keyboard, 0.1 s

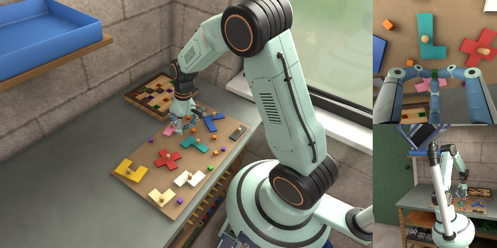R 28 678 677, 3 100 -8, -95 0 -31, 13, tips 0 -15 133, 13 7 133, -12 7 132. Base. Camera 737, 5 69 72, 100 -7 0

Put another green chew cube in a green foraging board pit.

> a16 r1 w24 q1 x13
